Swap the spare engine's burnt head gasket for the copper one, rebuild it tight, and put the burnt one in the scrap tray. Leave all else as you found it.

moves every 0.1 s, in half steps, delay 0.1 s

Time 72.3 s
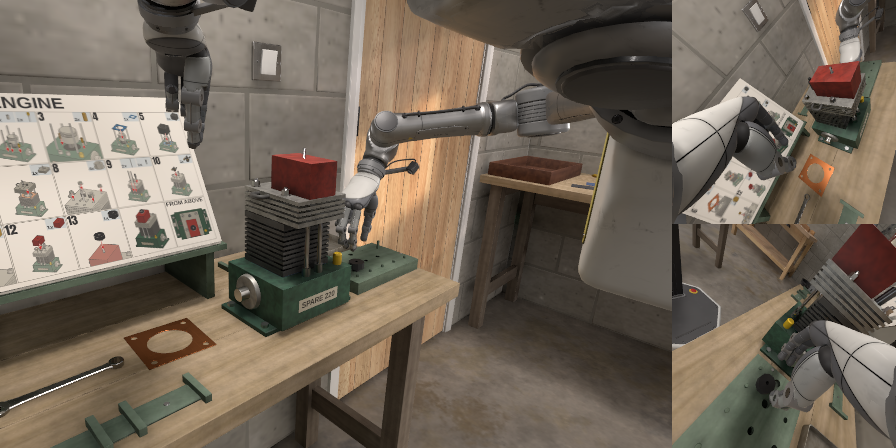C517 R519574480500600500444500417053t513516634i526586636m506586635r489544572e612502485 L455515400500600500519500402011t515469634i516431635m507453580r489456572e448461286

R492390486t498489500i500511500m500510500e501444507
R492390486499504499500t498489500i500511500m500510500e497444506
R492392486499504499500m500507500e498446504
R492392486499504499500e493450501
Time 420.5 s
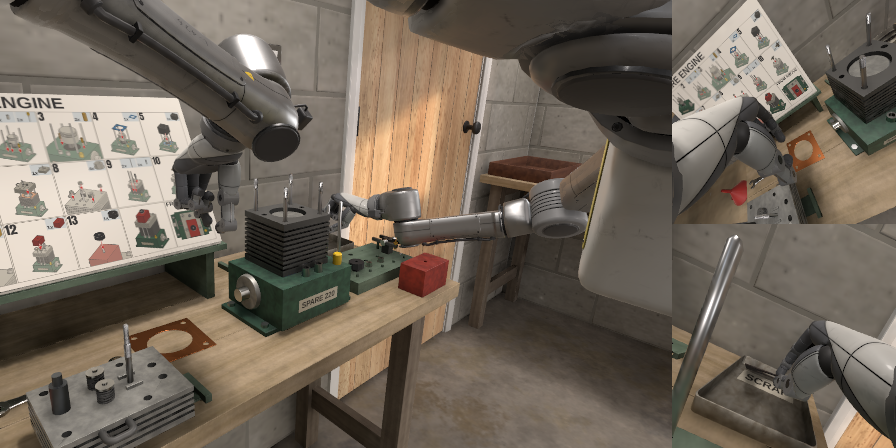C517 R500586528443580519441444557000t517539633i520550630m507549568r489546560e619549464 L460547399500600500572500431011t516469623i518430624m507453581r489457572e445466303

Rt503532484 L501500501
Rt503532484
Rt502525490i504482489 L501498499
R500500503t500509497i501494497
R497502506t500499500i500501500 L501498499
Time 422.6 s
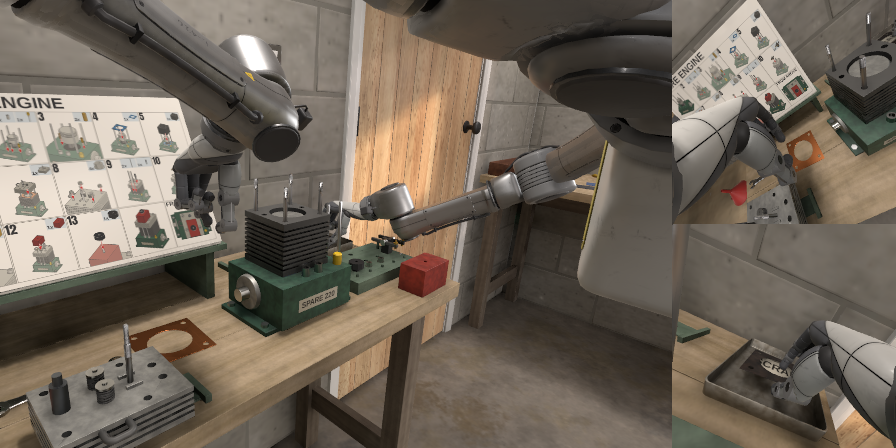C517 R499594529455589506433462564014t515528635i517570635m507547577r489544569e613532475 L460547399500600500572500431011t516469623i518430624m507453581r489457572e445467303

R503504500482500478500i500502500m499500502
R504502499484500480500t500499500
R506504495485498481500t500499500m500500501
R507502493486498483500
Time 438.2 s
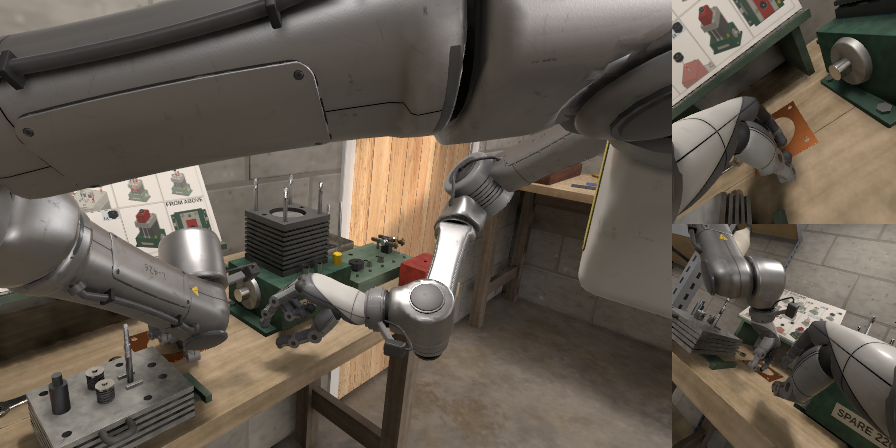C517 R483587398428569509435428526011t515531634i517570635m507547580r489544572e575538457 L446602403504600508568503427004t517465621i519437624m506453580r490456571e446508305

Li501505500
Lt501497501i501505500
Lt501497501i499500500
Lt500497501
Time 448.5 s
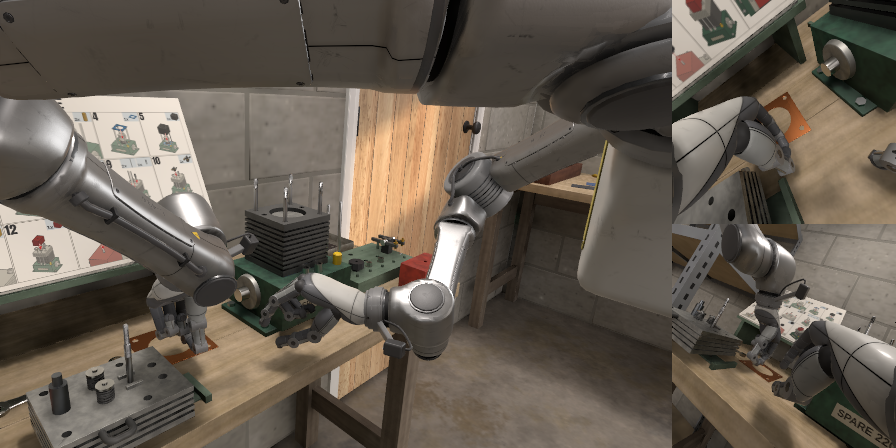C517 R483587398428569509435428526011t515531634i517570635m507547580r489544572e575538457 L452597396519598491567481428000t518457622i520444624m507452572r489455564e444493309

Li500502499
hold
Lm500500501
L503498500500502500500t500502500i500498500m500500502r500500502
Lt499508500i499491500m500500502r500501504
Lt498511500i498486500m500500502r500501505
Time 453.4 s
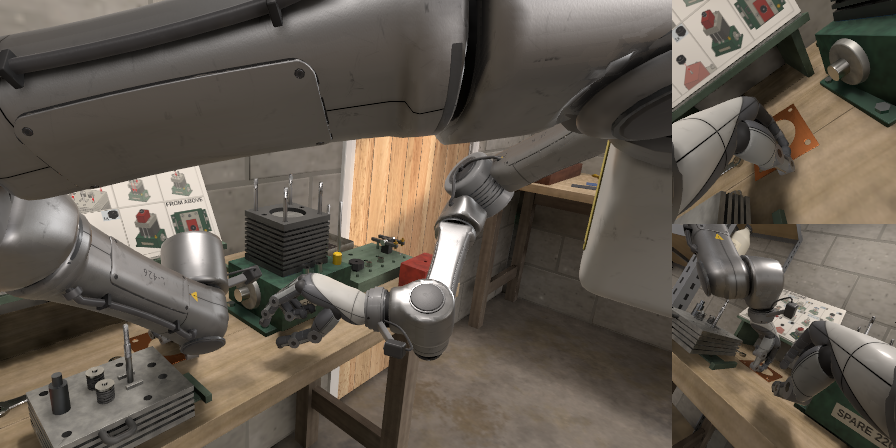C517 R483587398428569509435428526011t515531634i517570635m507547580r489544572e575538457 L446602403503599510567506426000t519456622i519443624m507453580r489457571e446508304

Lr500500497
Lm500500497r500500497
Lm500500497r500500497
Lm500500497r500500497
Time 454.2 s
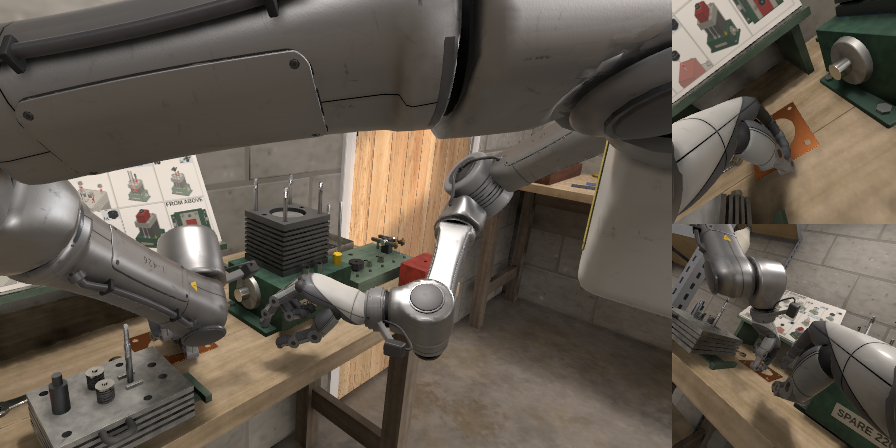C517 R483587398428569509435428526011t515531634i517570635m507547580r489544572e575538457 L446602403507600506568500427000t519456621i520444623m507452571r489456563e446506306

L506492494496500496500t500500499m500500501
L512488489493500496500t500499499i500502499m500500502r500500502
L515486486492500494500t500499500m500500502
L516486488490500493500
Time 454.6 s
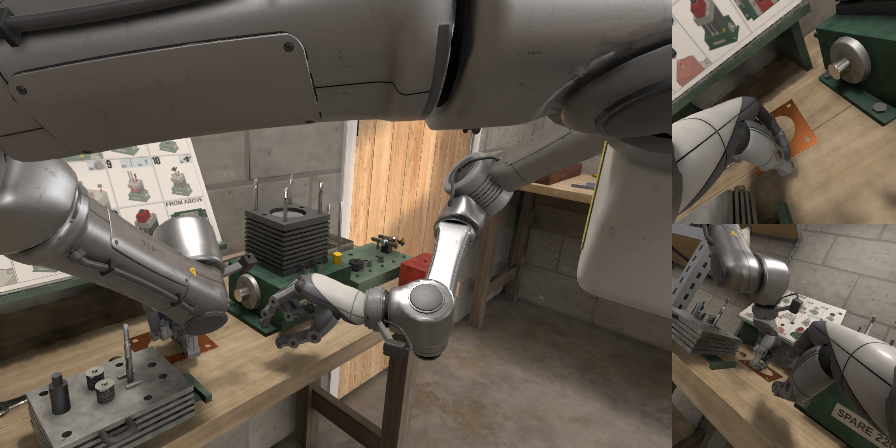C517 R483587398428569509435428526011t515531634i517570635m507547580r489544572e575538457 L448601401510599501568494427000t519457621i520443623m507453572r489455564e445502307

L516486488492500491500m500500501
L515484486492500491500t500498500
L515486486490500493500i500502499
L512488489492500494500
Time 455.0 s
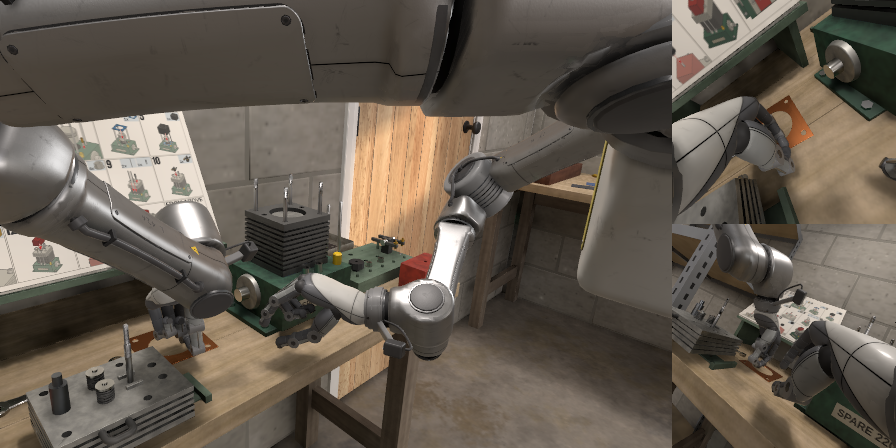C517 R483587398428569509435428526011t515531634i517570635m507547580r489544572e575538457 L451598398516599496567486427000t519457622i520443623m507453573r489455565e444497308

L512492492493500496500
L509492492496500496500e498480510
Le500490508
hold
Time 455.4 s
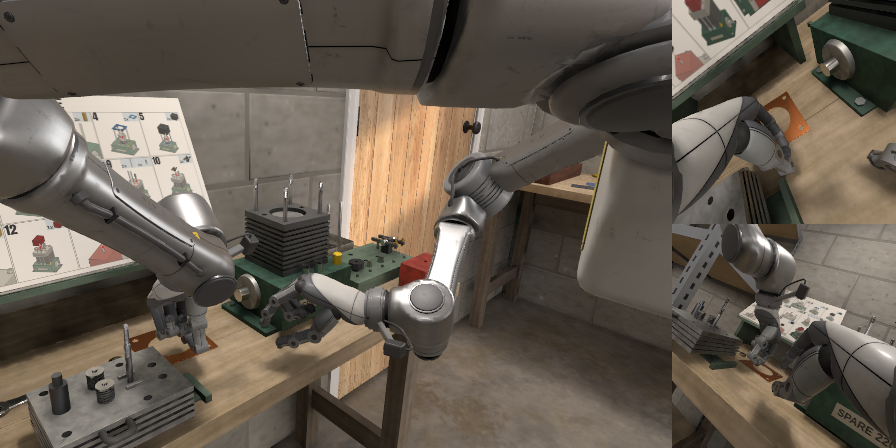C517 R483587398428569509435428526011t515531634i517570635m507547580r489544572e575538457 L452597396520598492567480428000t519457622i520443623m507453573r489455565e444493309

hold
Li500503499
L503498500i500502499
L503498500500502500500t500502500i500498500m500500502r500501502
Lt499507500i499491500r500501505
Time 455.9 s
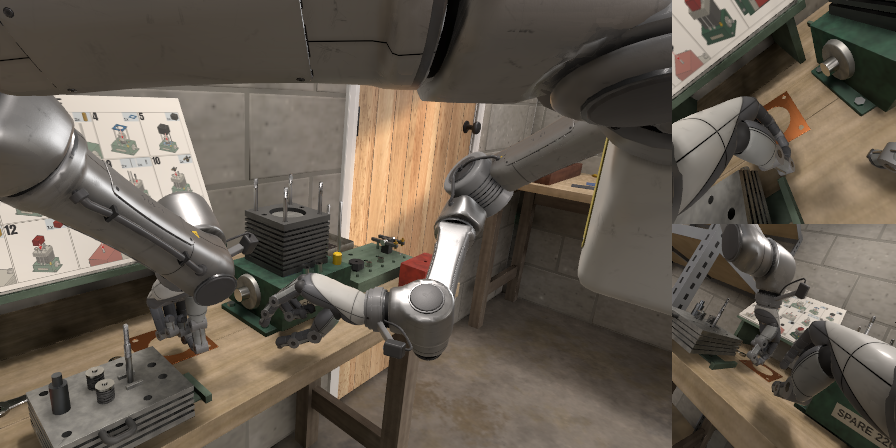C517 R483587398428569509435428526011t515531634i517570635m507547580r489544572e575538457 L452597396520598492567480428000t519457622i520443623m507453573r489455565e444492309

Lt498511500i498487500m500500502r500501506
Li498489500m500500502
Lm500500502
Lm499500505
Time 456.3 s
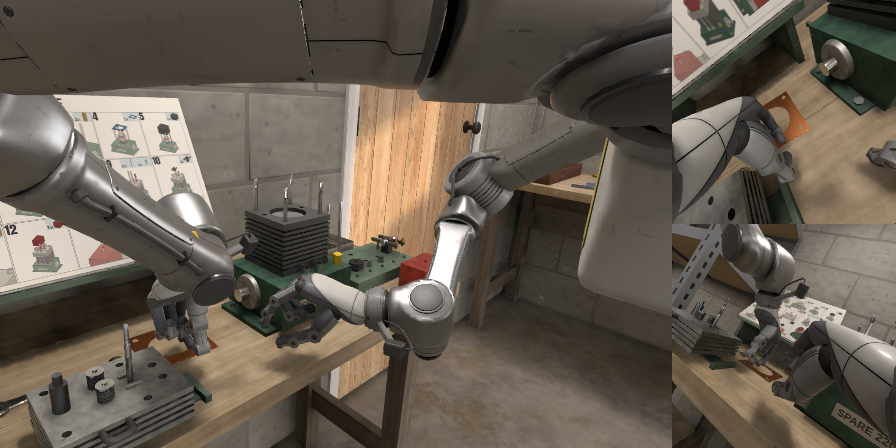C517 R483587398428569509435428526011t515531634i517570635m507547580r489544572e575538457 L453597396520598491566480428008t517466622i518431623m507453576r489457571e444492309

hold
L501498501500498503500m500500502
L497500506504498504500
L493502510508500509500i500501500
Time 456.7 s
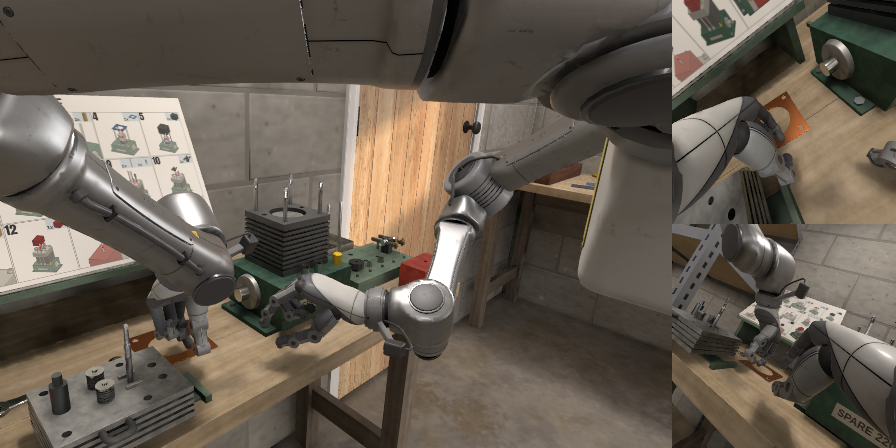C517 R483587398428569509435428526011t515531634i517570635m507547580r489544572e575538457 L452597396520598492567480428011t517468622i518428623m507453580r489457571e444492309

L490506512511500512500
L490506515515500513500
L491506514515500513500
L488504514514500512500
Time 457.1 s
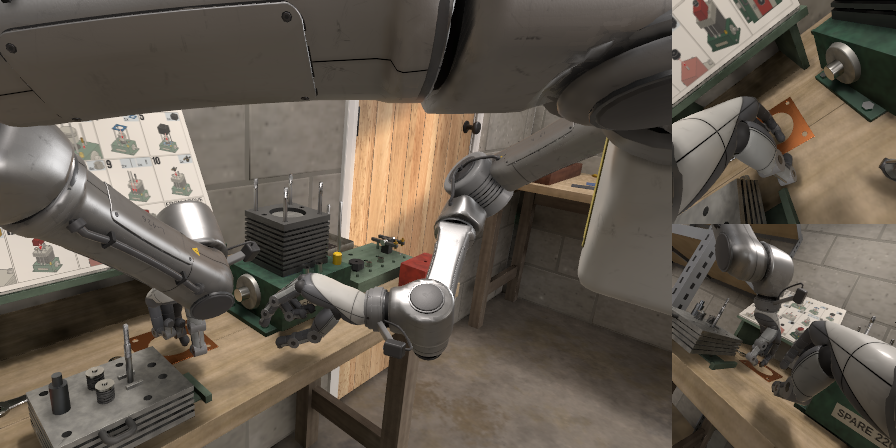C517 R483587398428569509435428526011t515531634i517570635m507547580r489544572e575538457 L450598399513599499568491427011t517468622i518429623m507453580r489457571e444498307

L488506514514500512500
L491506511511500512500
L496508507507500507500
L501512504e501512504
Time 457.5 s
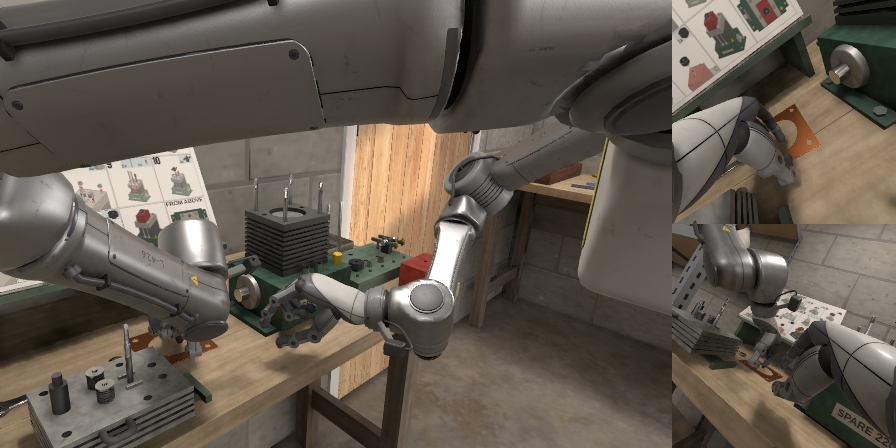C517 R483587398428569509435428526011t515531634i517570635m507547580r489544572e575538457 L447599402504600508568503427011t517468622i518429623m507453580r489457571e446505304

L503514500e501512507
L501512499501498501500e503512506
L501506499e503510503
hold
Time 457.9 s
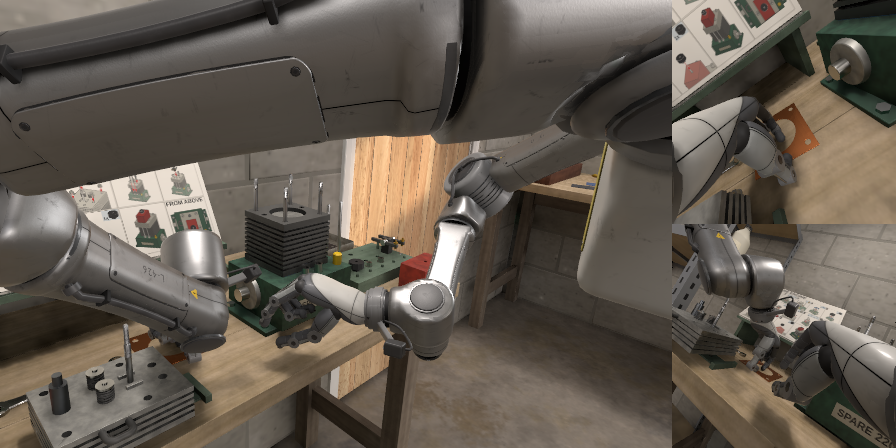C517 R483587398428569509435428526011t515531634i517570635m507547580r489544572e575538457 L446602403503600510568505427011t517468621i518429623m507453580r489457571e446507305

Lt500501501
Lt500501502
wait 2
Lt500501502
hold
Lt499501502
hold
L501498499t499502503
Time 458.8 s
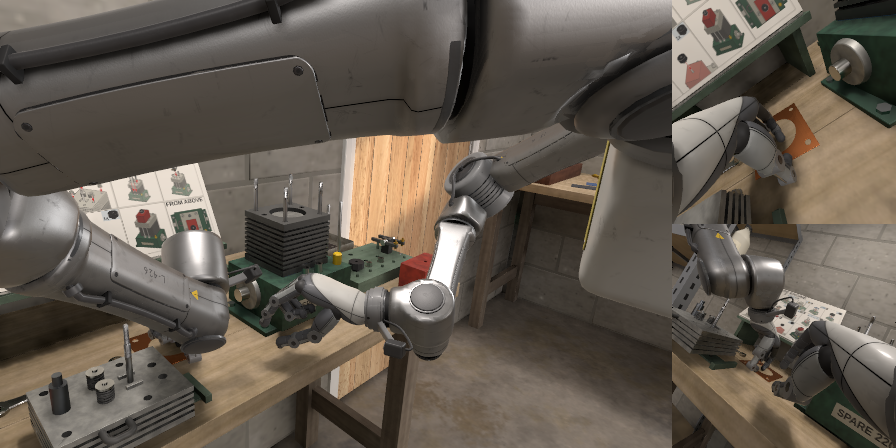C517 R483587398428569509435428526011t515531634i517570635m507547580r489544572e575538457 L446602403503599510568505427011t517468622i518429623m507453580r489457571e446507305

L501490499
L506488494497500497500
L509490489494500494500
L509496492t500499498
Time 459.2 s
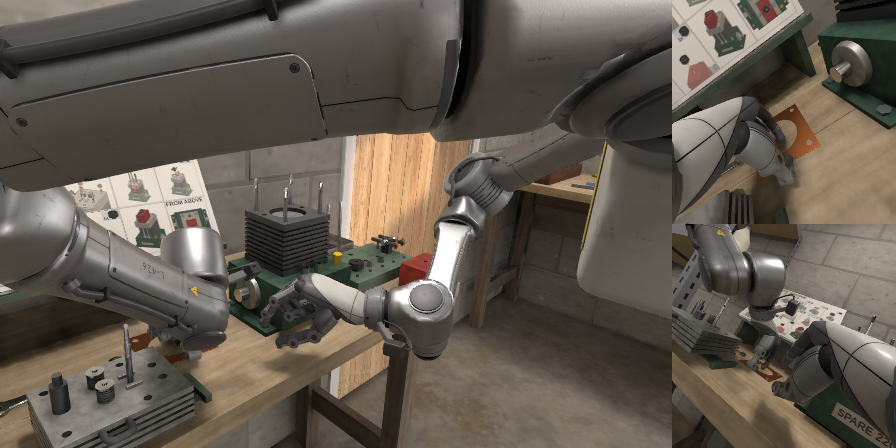C517 R483587398428569509435428526011t515531634i517570635m507547580r489544572e575538457 L446601402504600509568504427012t516469624i518429623m507453580r489457571e446506304

L506504494
L503512497497500500500
L503512500
L503508500
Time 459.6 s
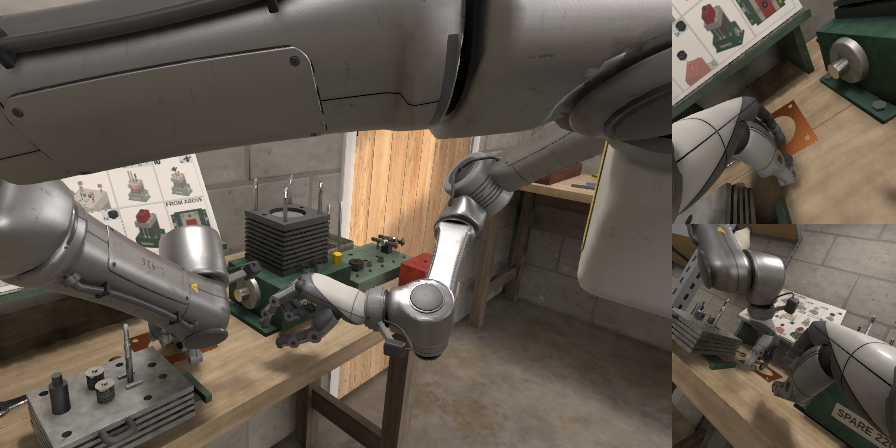C517 R483587398428569509435428526011t515531634i517570635m507547580r489544572e575538457 L447602401506600507568501427011t517468622i518429623m507453580r489457571e445505304

hold
Li500500501
Lt500498500
Lt501495499i501503499m500500497r500500497
Lt500495499i500504499
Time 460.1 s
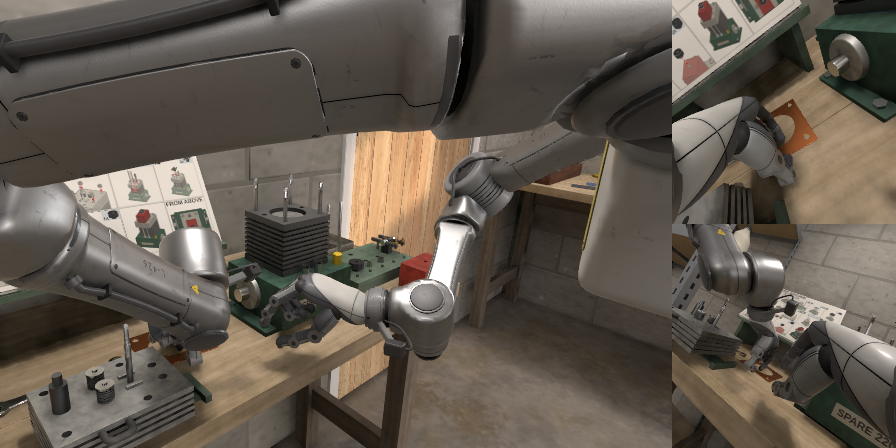C517 R483587398428569509435428526011t515531634i517570635m507547580r489544572e575538457 L447602401506600506568501427011t517468622i518430623m507453580r489457571e446506305

Li500504499m500500496r500500497
L503502500500502500500t500497500i500503500m500500497r500500497
L503500500500504500500m500500497r500500497
L503500500500502500500t500497500i500502500m500500497r500500497
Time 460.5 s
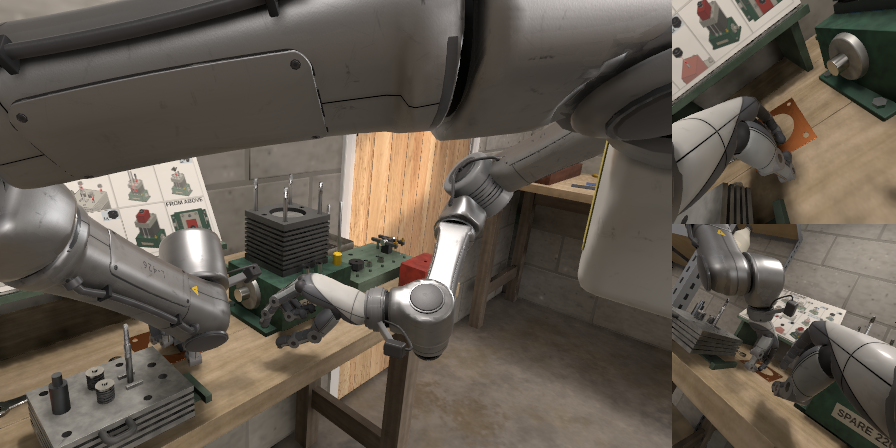C517 R483587398428569509435428526011t515531634i517570635m507547580r489544572e575538457 L447602401506600506568501427005t517464621i519433622m507453575r489456567e446506305

L503502500500498500500i500503500m500500497r500499497
Lt500497499m500500497
Lt500496499m500499498r500499498
hold
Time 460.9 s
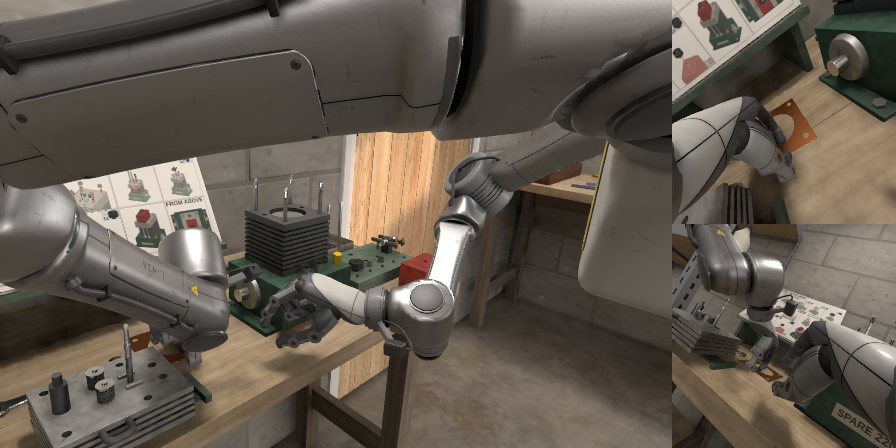C517 R483587398428569509435428526011t515531634i517570635m507547580r489544572e575538457 L447602401506600507568501427005t517464622i518434622m507453571r489456563e446506304

hold
L503500500499500499500
L503498500497500497500
L503496500494500497500
L503494500494500497500
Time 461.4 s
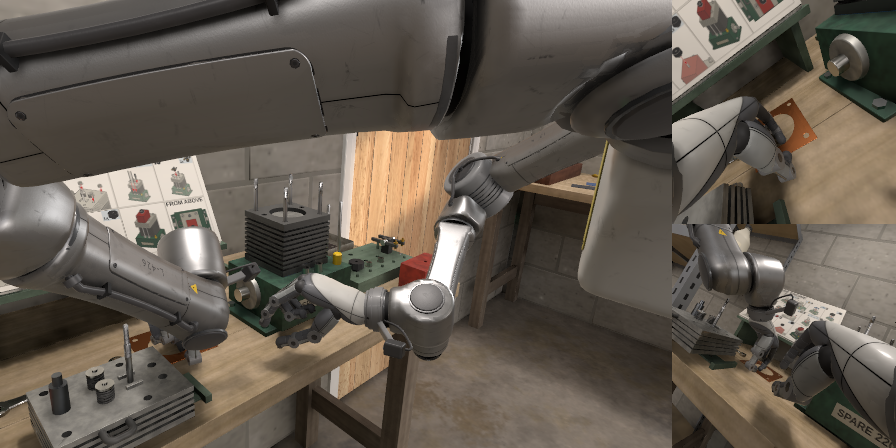C517 R483587398428569509435428526011t515531634i517570635m507547580r489544572e575538457 L447602401507600506568500427005t517464622i518434623m507452570r489455562e446505305

L501490501496500496500
L501488501494500494500t500496499i501504499m500500499r500499499
L501488501493500496500t500497500
L501488501493500496500t500498500i500502500r500499500
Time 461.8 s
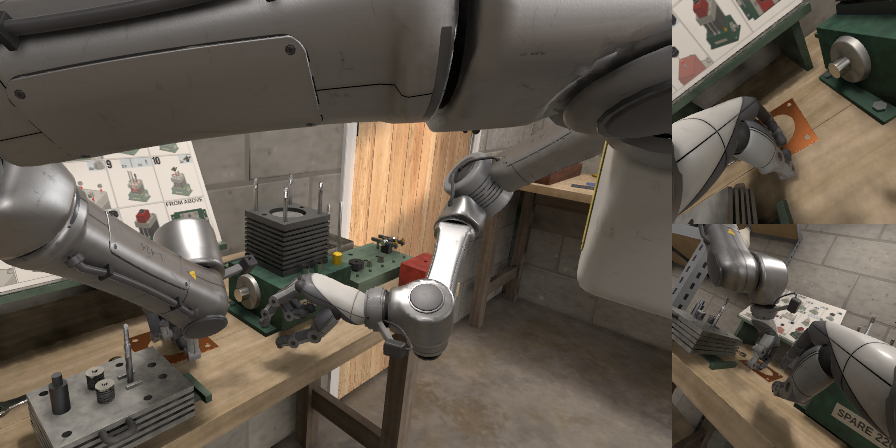C517 R483587398428569509435428526011t515531634i517570635m507547580r489544572e575538457 L447601401510599502568495427000t518461621i519436622m507452570r489455562e445502307

L501490501496500496500t500501501i500499501m500501511r500502510
Lt500499501i500502501e498486513
Lt500498501i500503501
Lt500496501i500504501
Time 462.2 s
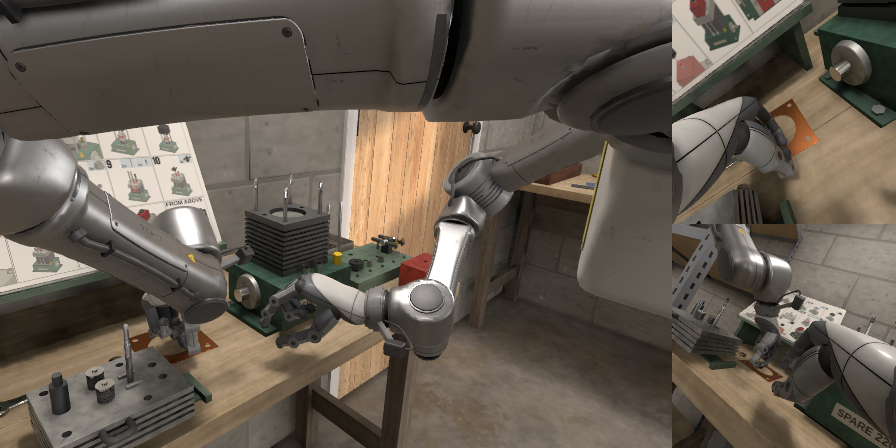C517 R483587398428569509435428526011t515531634i517570635m507547580r489544572e575538457 L447599401513599499568491427000t518460622i519437623m507453578r489456570e444499309

Lt500496500i500504500
Lt501496500i501505500
Lt500497499i500503499m500500499
Lt501494498i501505497m500500497r500500497
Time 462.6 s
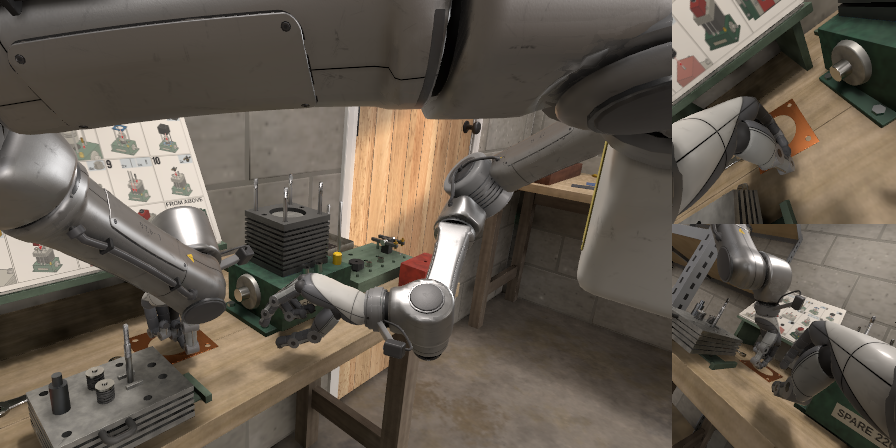C517 R483587398428569509435428526011t515531634i517570635m507547580r489544572e575538457 L447599401513599499568491427000t519455623i519442624m507453580r489456571e444498309

Lt501496499i501504498m500500496
Lr500500497
Lt500499499i500501499
L503498500500502500500t499505499i499496499m500500501r500500501
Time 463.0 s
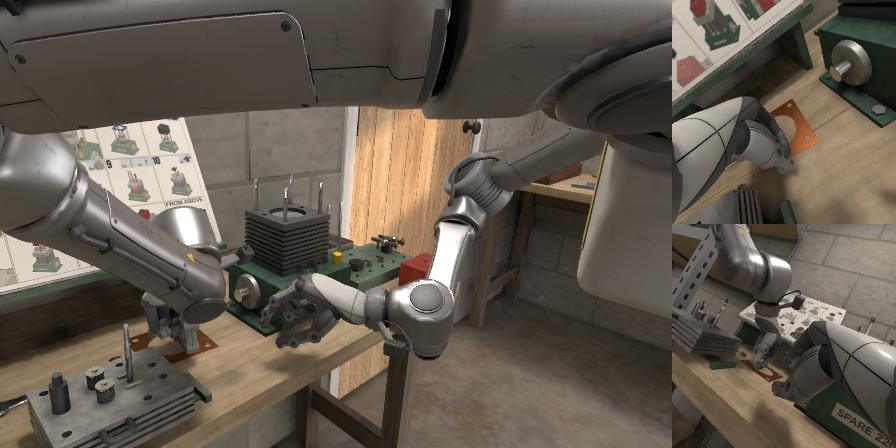C517 R483587398428569509435428526011t515531634i517570635m507547580r489544572e575538457 L447599401513599499568491427000t519455623i520442624m507453576r489456568e444498309

Lt498512500i498489500m499500502r500500503
L501498499500500500500t498512500i499489500m499500502r500500503
Li499493500m500500502
Lm500500502
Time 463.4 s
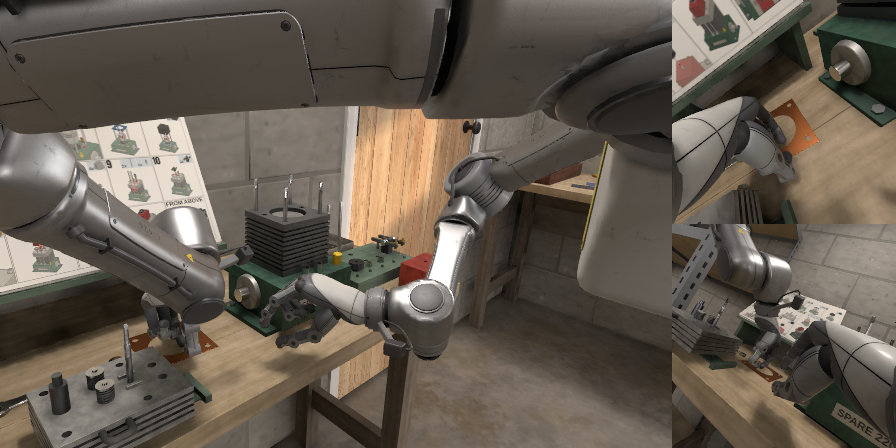C517 R483587398428569509435428526011t515531634i517570635m507547580r489544572e575538457 L447599401513599499567490427008t517466622i518432624m506453578r489456571e444498309

hold
hold
L503498500503498503500
L503498500507498507500
L504498499510500510500
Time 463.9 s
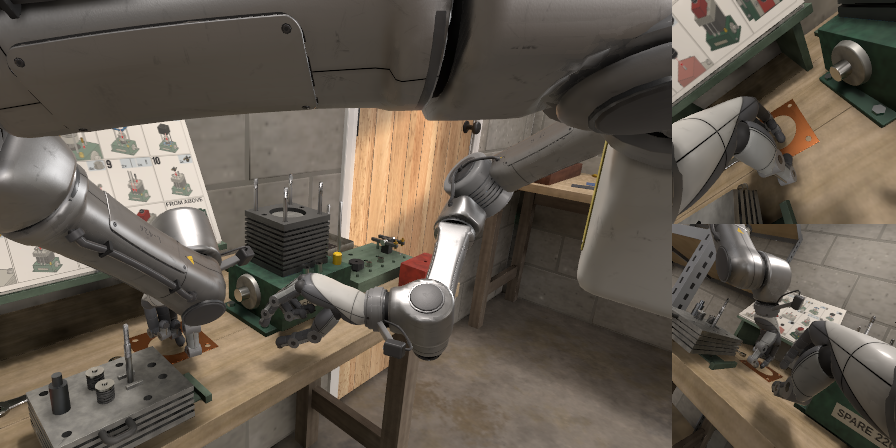C517 R483587398428569509435428526011t515531634i517570635m507547580r489544572e575538457 L447599401512599501568492427010t517468622i518430623m507453580r489456571e444499309

L504498499510500510500
L504502499507500507500
L503508500
L501514499
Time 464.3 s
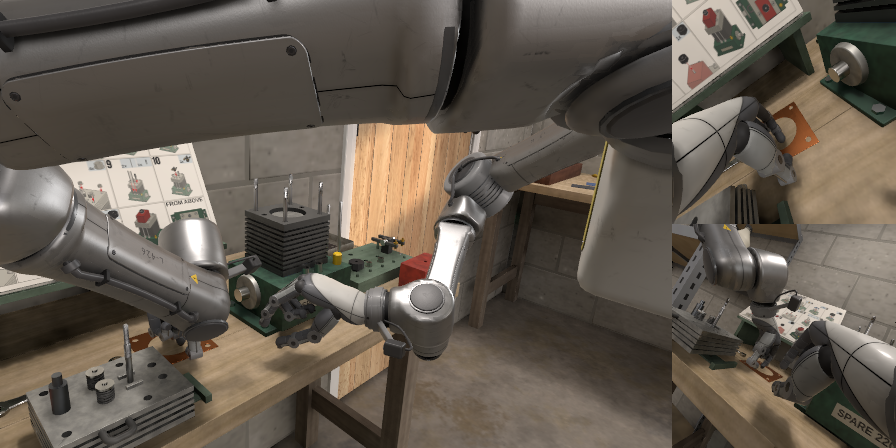C517 R483587398428569509435428526011t515531634i517570635m507547580r489544572e575538457 L447600401506600506568500427010t517468622i518430623m507453580r489456571e445503305

L501514499
L503508500
hold
hold
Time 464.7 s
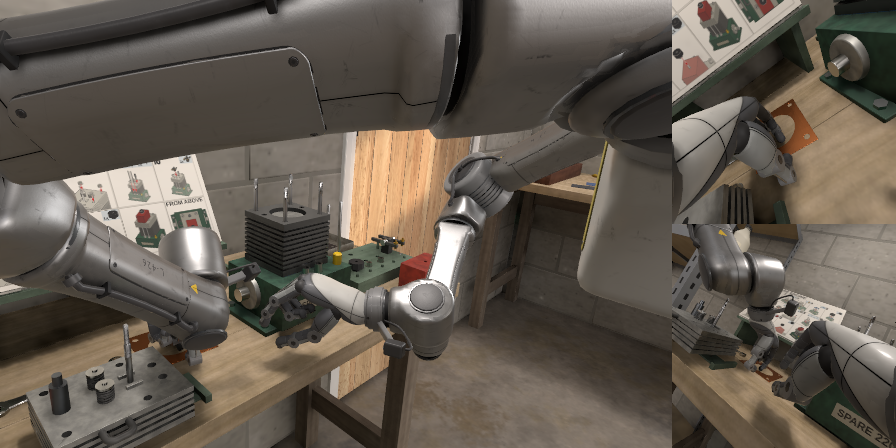C517 R483587398428569509435428526011t515531634i517570635m507547580r489544572e575538457 L447602401506600506568501427010t517468622i518431623m507453580r489456571e446505305

Lt500499500i500501501
L504502499500500500500t500496500i500504501
hold
Lt500499500i500504500
Lt500502500i501505500
Lt500502500
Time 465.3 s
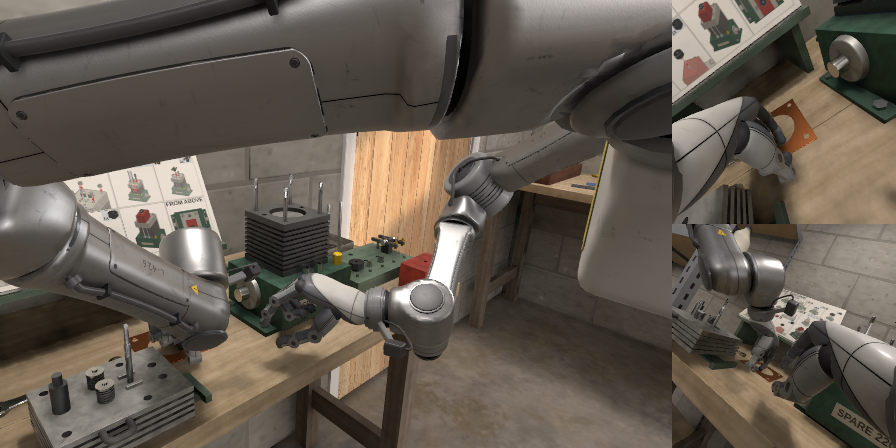C517 R483587398428569509435428526011t515531634i517570635m507547580r489544572e575538457 L447602401505600507568501427006t517465622i518434623m507453580r489456571e446506305

Lt500500501i500499500
Lt500496499i500501499m500500499r500500499
Lt500494499i500503499m500500497r500500497
L503502500500502500500t500495499m500500496
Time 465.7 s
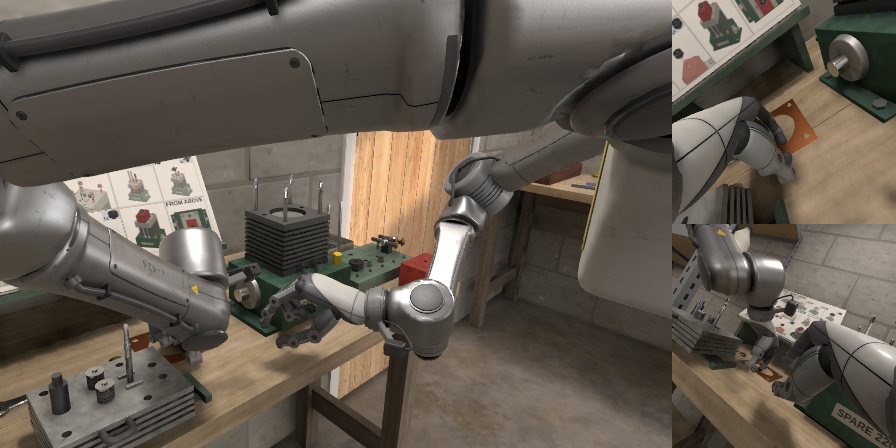C517 R483587398428569509435428526011t515531634i517570635m507547580r489544572e575538457 L447602401506600507568501427005t517466622i519435623m507453579r489456570e446506305

Lt500495499r500500497
Lt500495499m500500497r500500497
L501502499500498500500t500495499m500500497r500500497
Lt500495499m500500497r500499497
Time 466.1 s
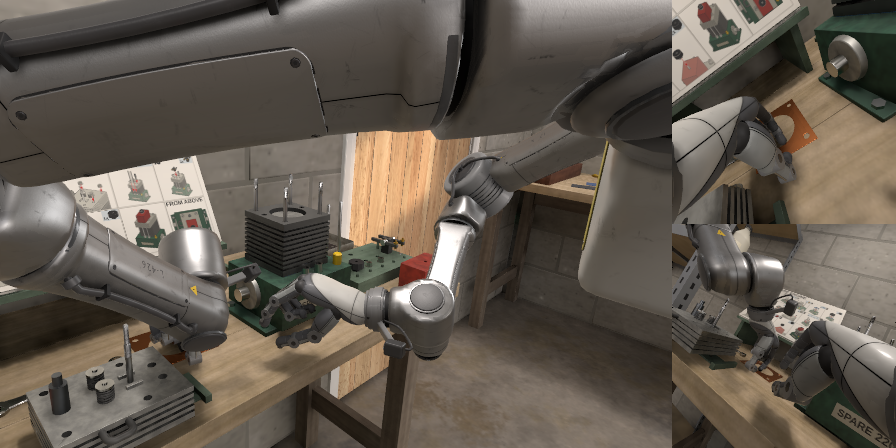C517 R483587398428569509435428526011t515531634i517570635m507547580r489544572e575538457 L447602401506600507568501426005t517466622i519436623m507453575r489456566e446506305

Lt500495499m500500497r500499497
hold
Lt500495499m500499498r500499498
hold
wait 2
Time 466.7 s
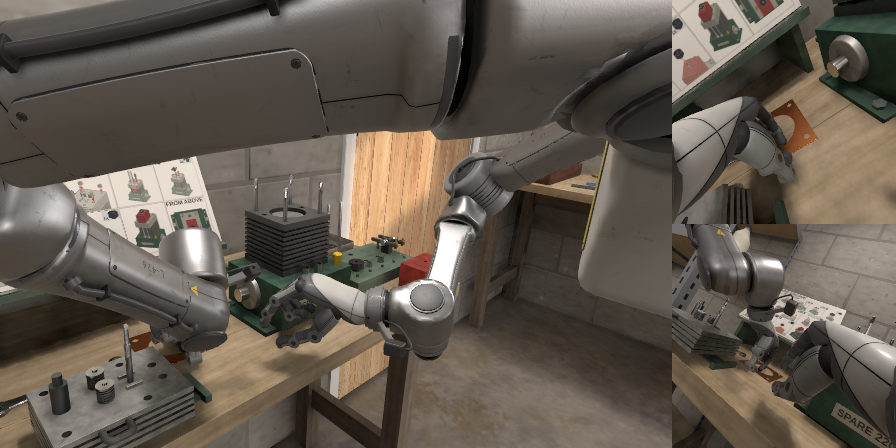C517 R483587398428569509435428526011t515531634i517570635m507547580r489544572e575538457 L447602401506600507568501427006t517466622i519436623m507452570r489454562e446506305

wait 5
L503504500
L503504500497498500500
L501504499496500498500
L501504499497500497500
L501502499
L501500499497500497500
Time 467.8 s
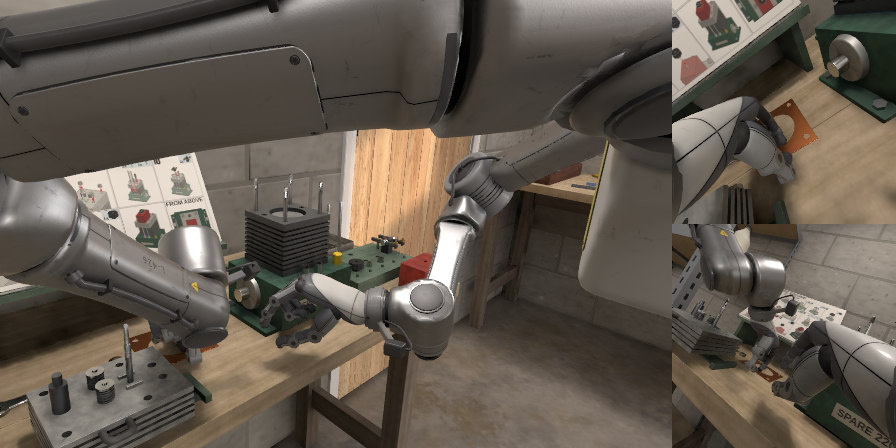C517 R483587398428569509435428526011t515531634i517570635m507547580r489544572e575538457 L447602401507600506568500427006t517466622i519436623m507452570r489454562e445505305

hold
L503498500496500498500
L503496500
L503496500497500497500t500494498i501505498m500500499
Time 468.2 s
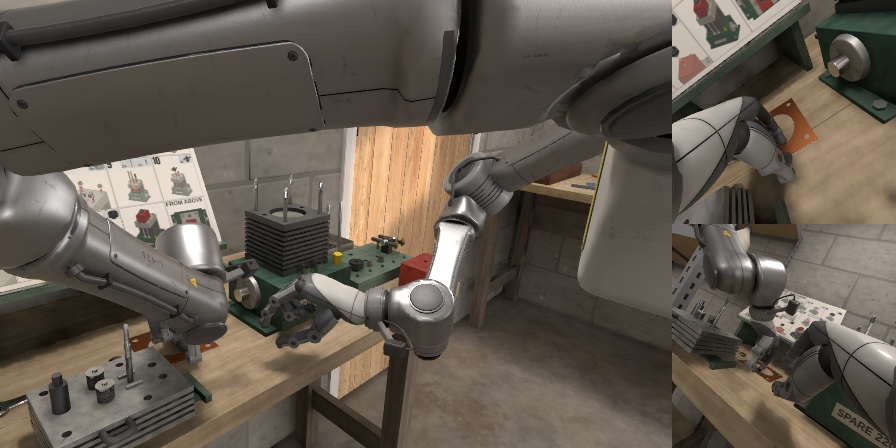C517 R483587398428569509435428526011t515531634i517570635m507547580r489544572e575538457 L447602401508600504568497427006t517466623i519436623m507452570r489454562e445504306

L501496499
hold
hold
hold
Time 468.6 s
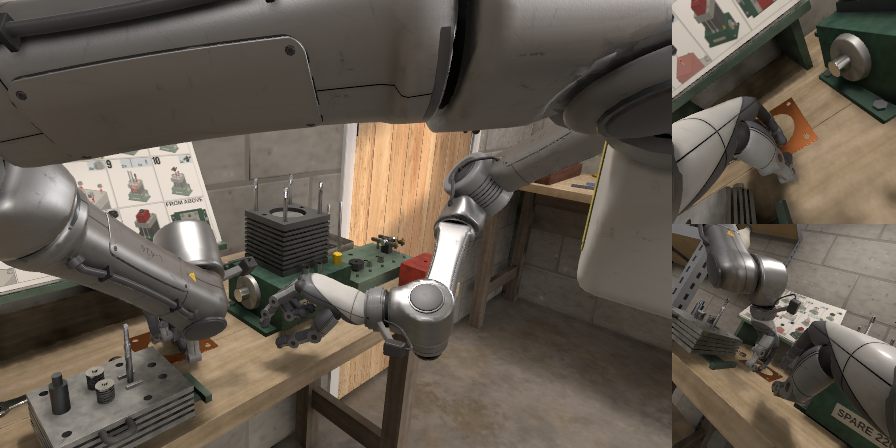C517 R483587398428569509435428526011t515531634i517570635m507547580r489544572e575538457 L447602401510599503568495427005t517466623i519436623m507452569r489454562e445503307

L504496502500500503500
L503494503
L503494503
L503492500499498499500
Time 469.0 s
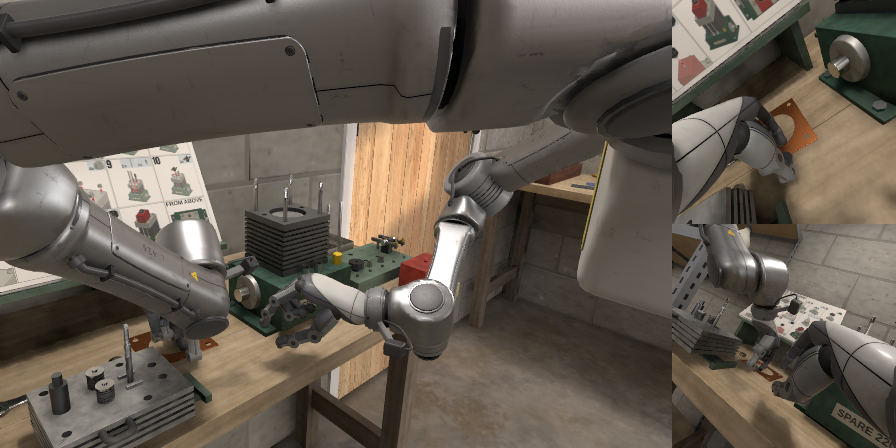C517 R483587398428569509435428526011t515531634i517570635m507547580r489544572e575538457 L447601401509600503568496427005t517465623i519436623m507452569r489454562e445503307

L503492500
L501494501497500497500
L501494501
L501492501497500497500
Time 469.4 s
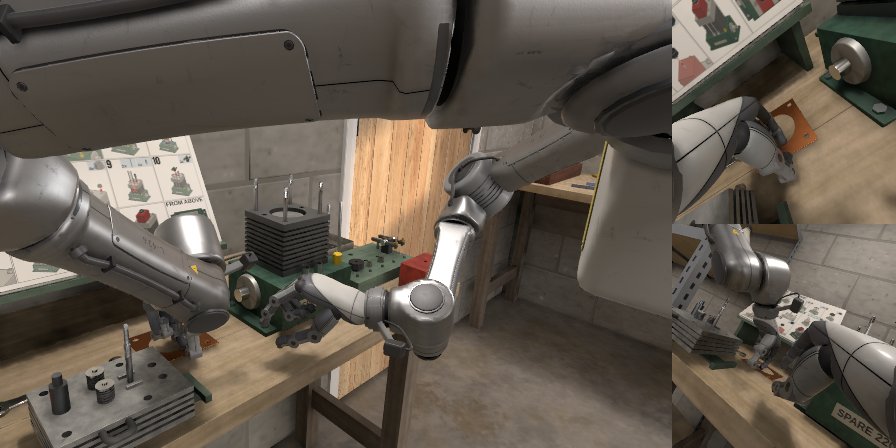C517 R483587398428569509435428526011t515531634i517570635m507547580r489544572e575538457 L447600401510599501569494427005t517465622i519435623m507452569r489454562e445502308

L501494499496500498500
L501494499496500498500
L503494500
L503494500499500499500
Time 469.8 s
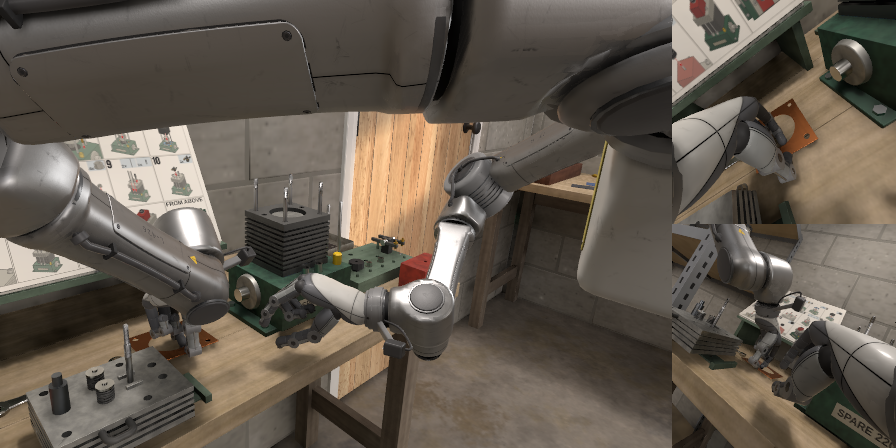C517 R483587398428569509435428526011t515531634i517570635m507547580r489544572e575538457 L447600401512599499568491428005t517465622i519435623m507452569r489454562e444500309

hold
hold
L503496497
L504496496499500499500t500494498
L507494496497500497500t500494498
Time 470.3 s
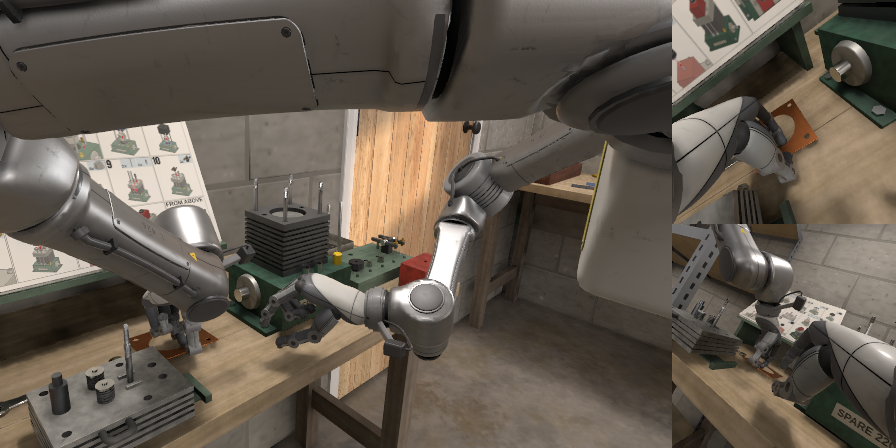C517 R483587398428569509435428526011t515531634i517570635m507547580r489544572e575538457 L447599401513599499568490428005t517465622i519435624m507452569r489454562e444499309

L507494496t500494498
L507494496497500500500t500494498
L509494495497500497500t500495498
L509494495497500497500t500495498
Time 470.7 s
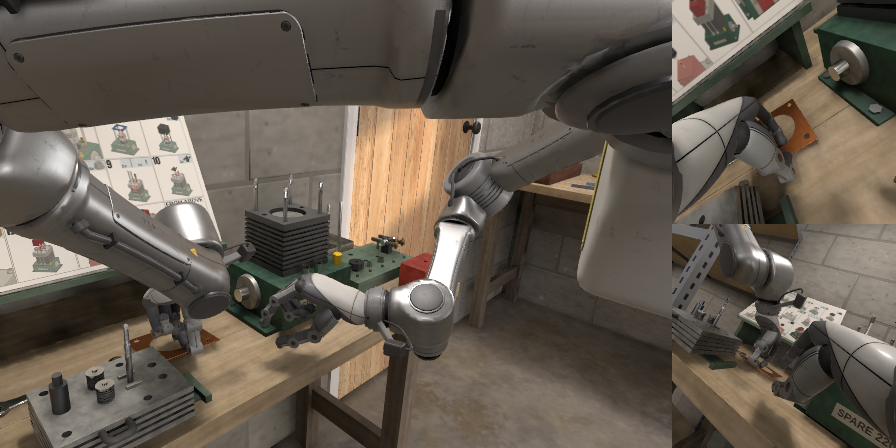C517 R483587398428569509435428526011t515531634i517570635m507547580r489544572e575538457 L448599400514599497568488428005t517465622i519435624m507452569r489454562e444498309

L507494493t500495498
L507494493497500497500t500494499
L507494493t500494499
L509494495496500498500t500495499
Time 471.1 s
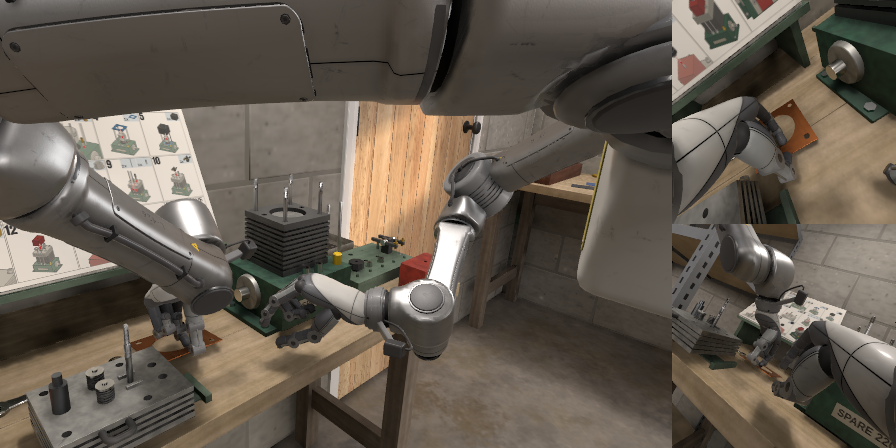C517 R483587398428569509435428526011t515531634i517570635m507547580r489544572e575538457 L450598399517598495568485428005t517465623i519435624m507452569r489454562e444496309

L509494495t500495498
L507494496499500499500t500495498e498486507
L506494495499500499500t500495498e498486507
L506494494497500497500t500495498e500494506
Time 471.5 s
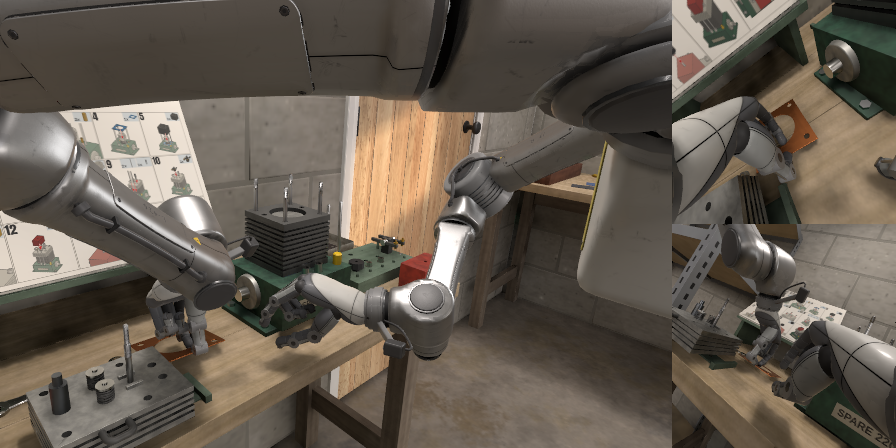C517 R483587398428569509435428526011t515531634i517570635m507547580r489544572e575538457 L451597397517598494568483428005t517465623i519435624m507452569r489454562e444494309

L506494495t500495498e500494503
L507494496497500497500t500495499e500494506
L506496497t500495499e500496506
L506496497t500495499
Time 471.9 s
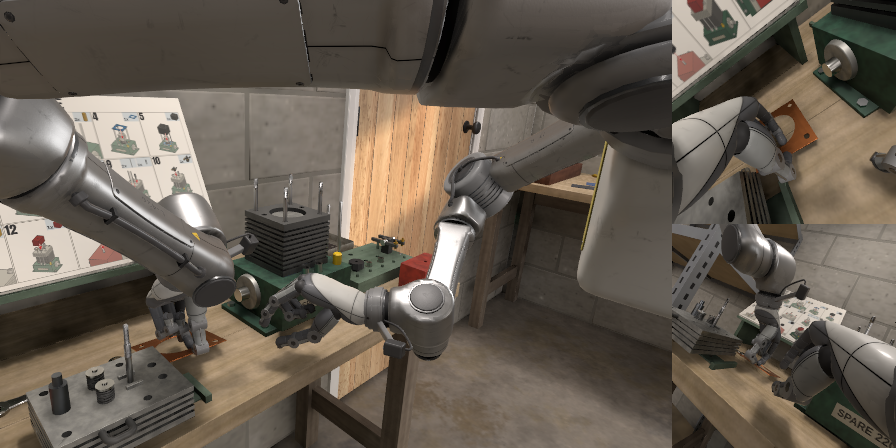C517 R483587398428569509435428526011t515531634i517570635m507547580r489544572e575538457 L452597396519598492567481429005t517465622i519435624m507452569r489454562e444493309

Lt500495498
Lt500495498
Lt500495498
Lt500495498
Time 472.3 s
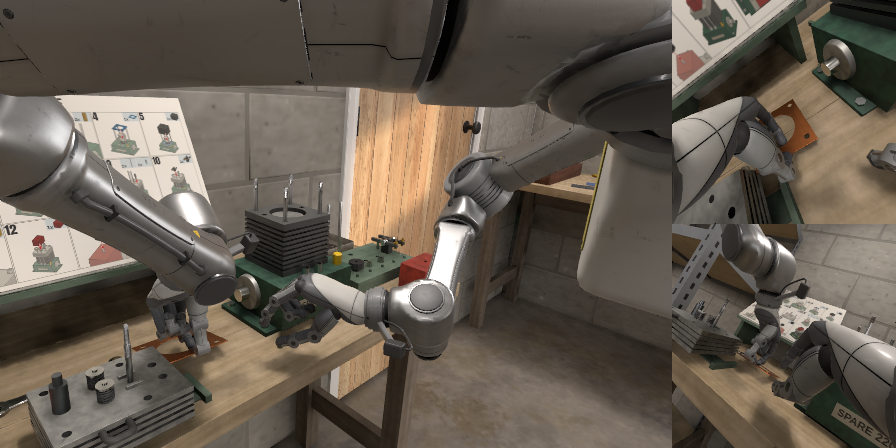C517 R483587398428569509435428526011t515531634i517570635m507547580r489544572e575538457 L452596396520598492567480429005t517465622i519435624m507452569r489454562e444492309

Lt500495498
Lt500495499
Lt499495499
Lt499495499
Lt499495498
Lt499495498
R500498500 Lt499495498
R484504501 Lt499495498
R466512502500498500500 Lt499495498
R453516503 Lt499495498
